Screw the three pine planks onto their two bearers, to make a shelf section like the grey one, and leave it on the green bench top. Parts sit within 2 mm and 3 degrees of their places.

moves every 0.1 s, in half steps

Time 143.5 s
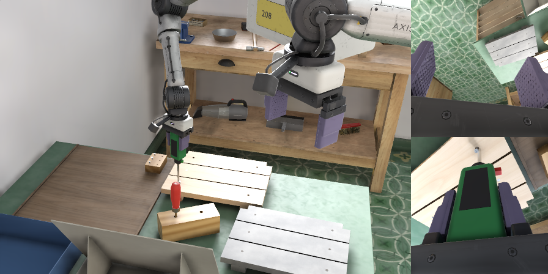C530 R481719623500600501422499562042e473611674 L538589419500600500440500580094e619556426

R503510501
R501502502
R500494500
R500486500
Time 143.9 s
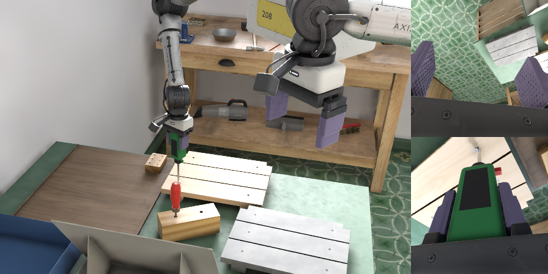C530 R481719624500600501422499562042e473610674 L539589418500600500440500580094e619556426

R499474498
R499468498
R500470500
R499474503
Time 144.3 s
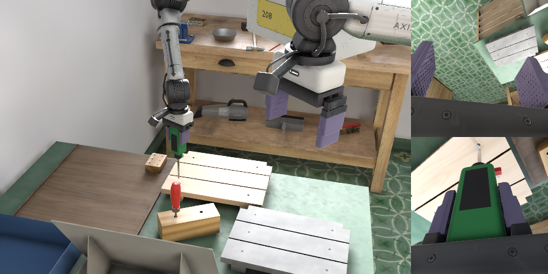C530 R481713623500600500421500562042e472606676 L539589418500600500440500580094e619556426

R500482500
R500492500
hold
hold
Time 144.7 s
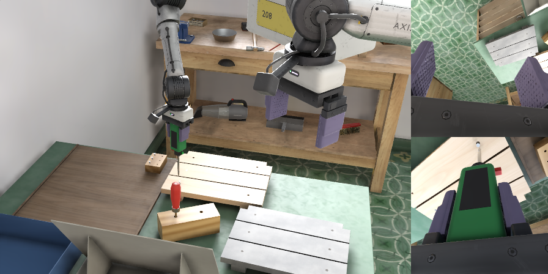C530 R481711623500600500422500562042e471604677 L539589418500600500440500580094e619556426

R502504499
R504512498
R504516498
R502514499
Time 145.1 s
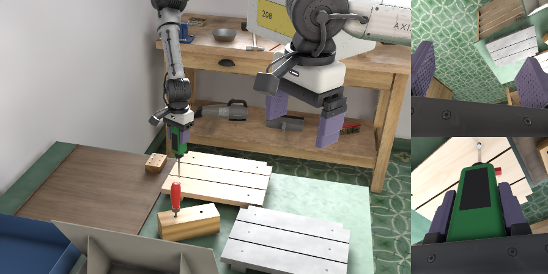C530 R482714623500600500422500562042e472606676 L539589418500600500440500580094e619556426

R500510500
R500508500
R500508500
R500508500
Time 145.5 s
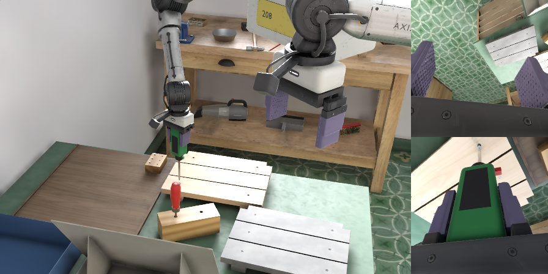C530 R482716623500600500422500562042e472608676 L539589418500600500440500580094e619556426

R500508500
R500506500
R500506500
hold
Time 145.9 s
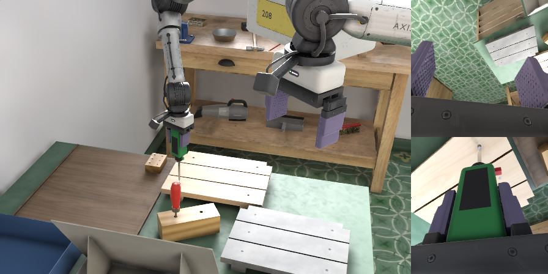C530 R482717623500600500422500562042e473608675 L538589418500600500440500580094e619555426

hold
hold
hold
hold
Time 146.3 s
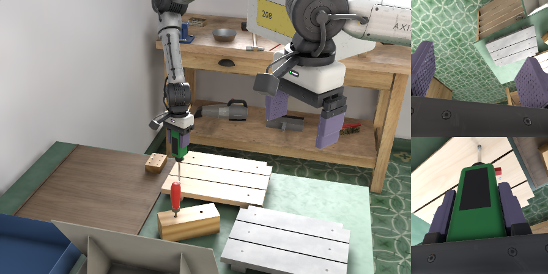C530 R482717623500600500421500562042e473609675 L539589418500600500440500580094e619556426

hold
hold
R498508501
R498514501
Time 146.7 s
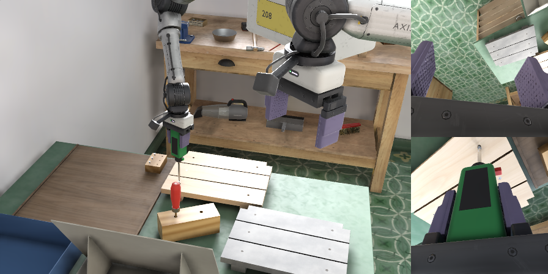C530 R481717623500600500421501562042e473609675 L538589419500600500440500580094e619555426

R501516502
R503518501
hold
hold
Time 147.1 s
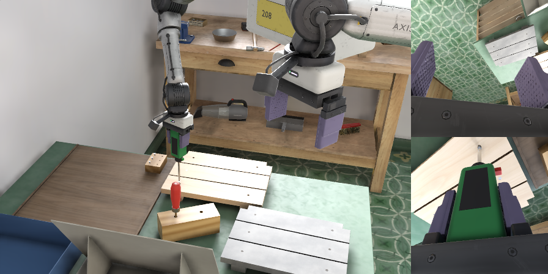C530 R481717623501600500421501562042e473609675 L538589419500600500440500580094e619556426

R501518502
R501518502
R501520502
hold
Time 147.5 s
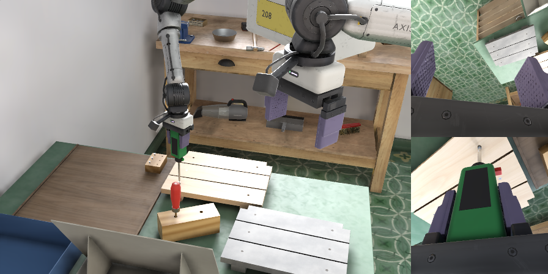C530 R481718623501600499421501562042e473609675 L538589419500600500440500580094e619556426

hold
hold
R501518502
R501518502
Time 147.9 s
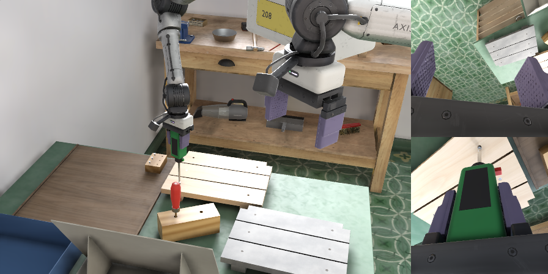C530 R481718623501600499421501561042e473609675 L538589419500600500440500580094e619556426

R501518502
hold
R500518500
R500518500
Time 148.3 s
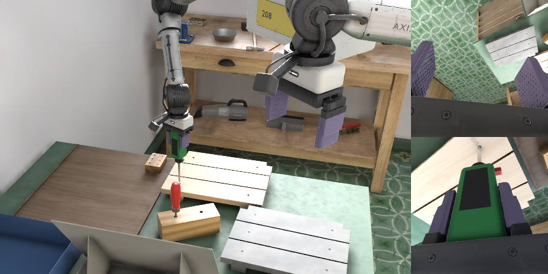C530 R481718623501600500421501561042e473609675 L538589419500600500440500580094e619556426

R501518502
R501518502
R501518502
hold
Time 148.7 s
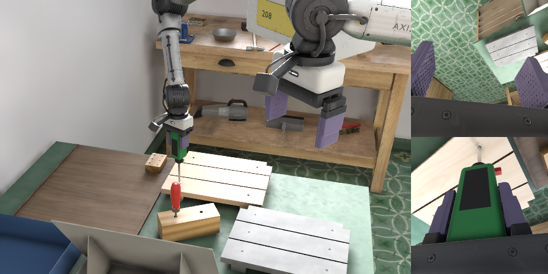C530 R481719623501600499421501561042e473610675 L538589419500600500440500580094e619556426

R501518502
R501518502
hold
R500518500
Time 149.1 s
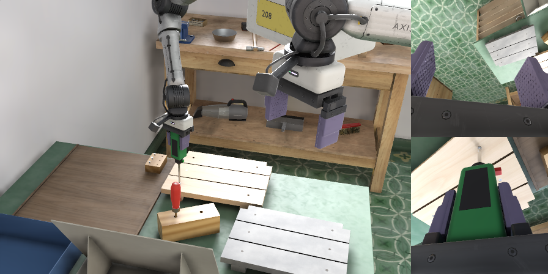C530 R481719623501600499421501561042e473610675 L538589419500600500440500580094e619556426

R500518500
hold
R501518502
R501518502
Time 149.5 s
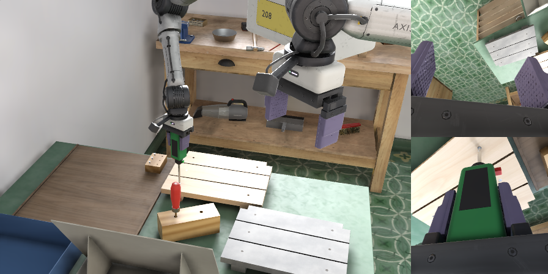C530 R481719623501600499421501561042e473610674 L538589419500600500440500580094e619556426

hold
R501518502
hold
R500518500
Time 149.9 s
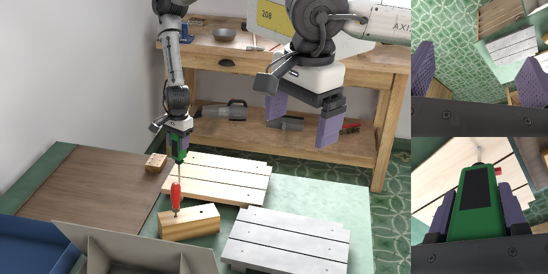C530 R481720623501600499421501561042e473610674 L538589419500600500440500580094e619556426

hold
hold
hold
hold
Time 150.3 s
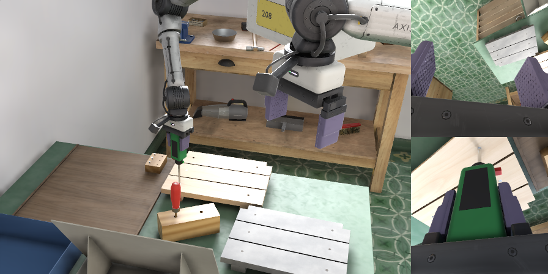C530 R481720623501600500421501561042e473611674 L538589419500600500440500580094e619556426

hold
R501490502
R499466503e488476508
R491450513
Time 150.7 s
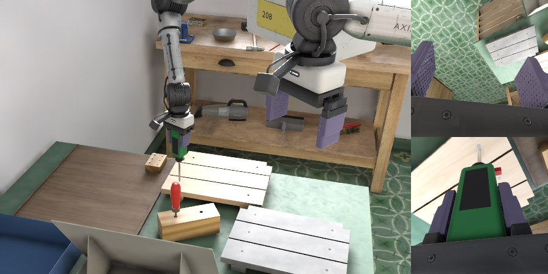C530 R481716623500600500422500562042e472608675 L539589418500600500440500580094e619556426

R474446525
R460468547
R444490566
R438500575
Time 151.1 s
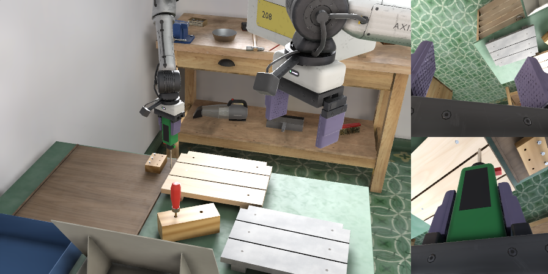C530 R472710635500600500422500562042e469597679 L539589418500600500440500580094e619556426

R436500576
R433502575
R435502574
R440506570
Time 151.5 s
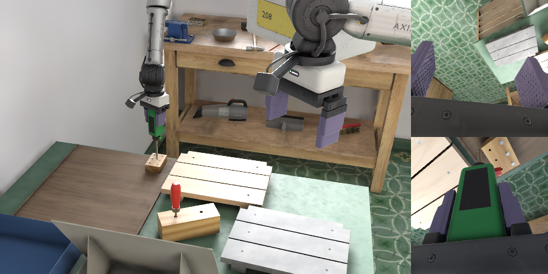C530 R458711651500600500422500562042e468590681 L539589418500600500440500580094e619556426

R445510563
R464522541
R486528517
R499522503
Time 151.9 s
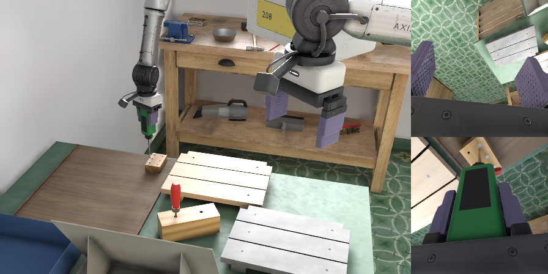C530 R452715658500600500422500562042e468592680 L539589418500600500440500580094e619556426

R498508501
hold
hold
hold
R502504499
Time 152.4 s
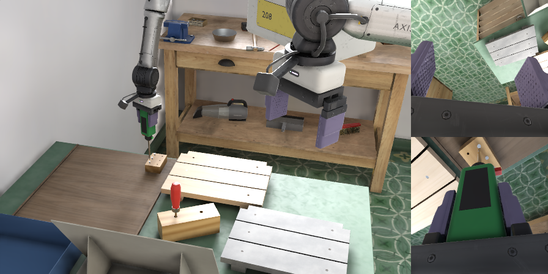C530 R452717658500600500422500562042e468593679 L539589418500600500440500580094e619556426

R502510499
R501512497
R499510498
R500508500
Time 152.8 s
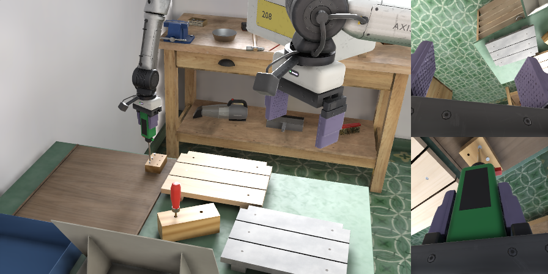C530 R452718658501600500421501562042e468595679 L538589419500600500440500580094e619556426

R500510500
hold
hold
hold
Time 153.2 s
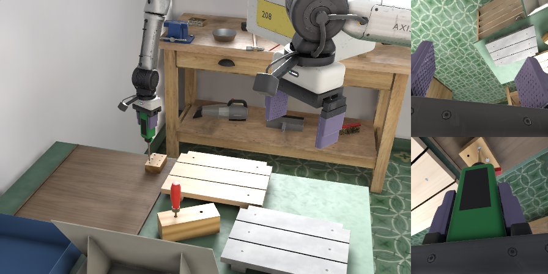C530 R452719658500600500421500562042e468595679 L538589419500600500440500580094e619556426

hold
hold
hold
hold
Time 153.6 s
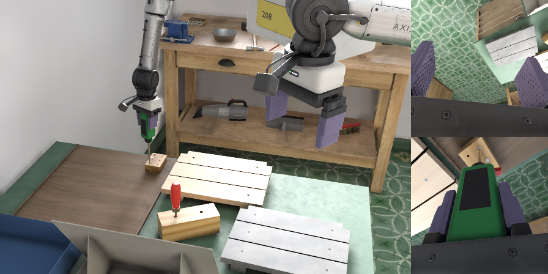C530 R451719658500600500421500562042e468596678 L538589418500600500440500580094e619556426

hold
hold
hold
hold
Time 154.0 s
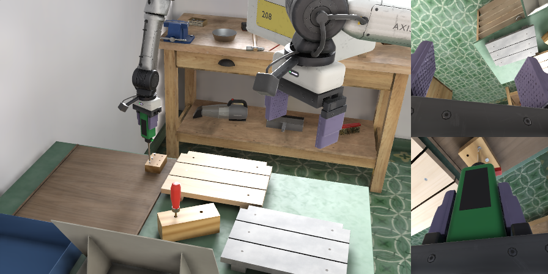C530 R452719658500600500421500562042e468596678 L538589419500600500440500580094e619556426

hold
hold
hold
hold
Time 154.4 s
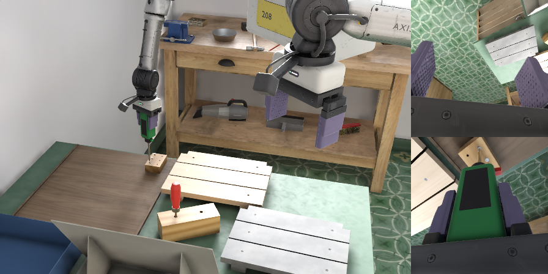C530 R451719658500600500421500562042e468596678 L538589419500600500440500580094e619556426

R502486499
R502466499
R498448501
R504446498
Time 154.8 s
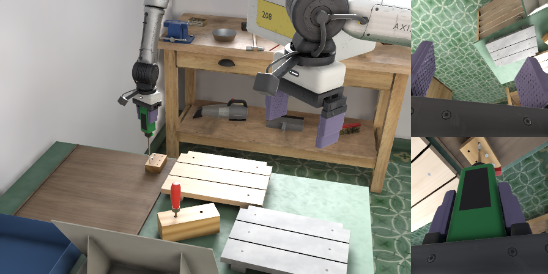C530 R452711658500600500422500562042e468590680 L539589418500600500440500580094e619556426

R526456486
R551470472
R575484458
R589494450
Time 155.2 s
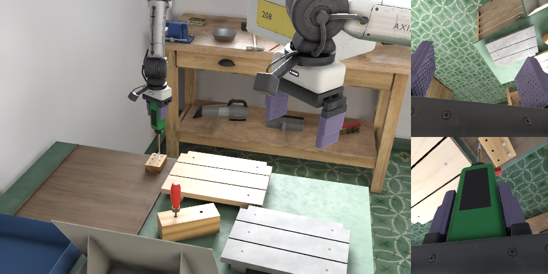C530 R464706651500600500421500562042e468584682 L538589418500600500440500580094e619556426

R596498446
R596500446
R595500447
R596500446
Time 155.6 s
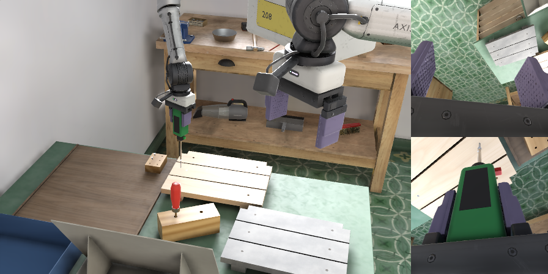C530 R485706639500600500422500562042e471591683 L539589418500600500440500580094e619556426

R595498447e514548491
R595498447
R594498445
R598500446
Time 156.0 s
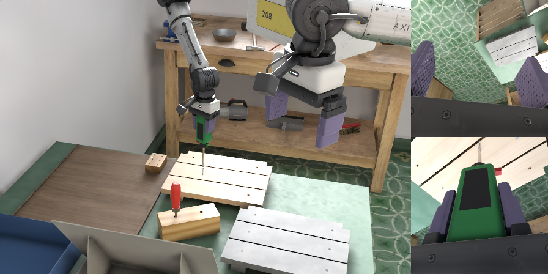C530 R505706628500600500422500562042e475603681 L539589418500600500440500580094e619556426

R596498446
R596498446
R596498446
R595500447
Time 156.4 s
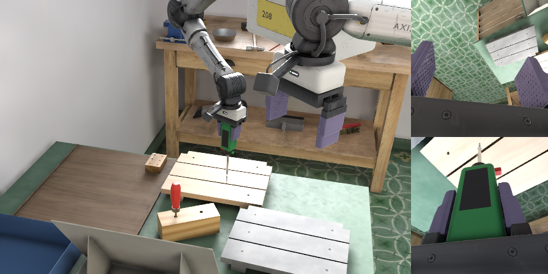C530 R526706616500600500422500562042e485619677 L539589418500600500440500580094e619556426

R593498448e556574468
R586500451
R557512467
R529522487
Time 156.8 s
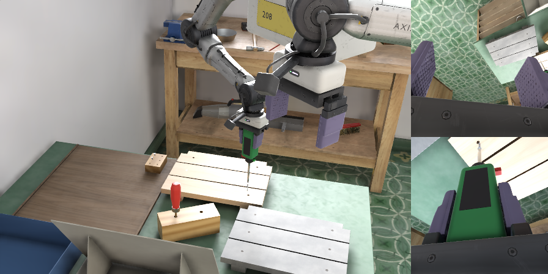C530 R541707608500600500422500562042e497633671 L539589418500600500440500580094e619556426

R507520497
R504508498
R502502499
hold
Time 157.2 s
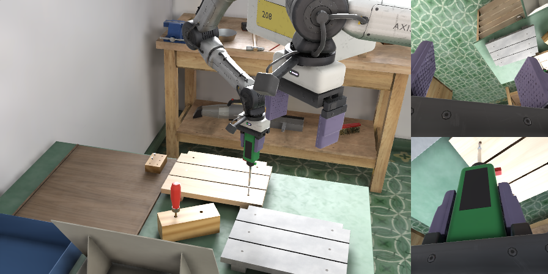C530 R542710607500600500422500562042e498634669 L539589418500600500440500580094e619556426

hold
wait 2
R499502503
R499504503
R498506501
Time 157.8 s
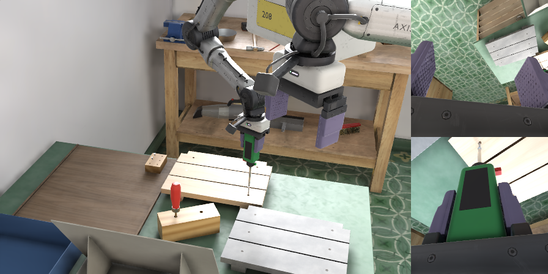C530 R542711607500600500422500562042e498634670 L539589418500600500440500580094e619556426

R500508500
R500510500
R500508500
R500508500
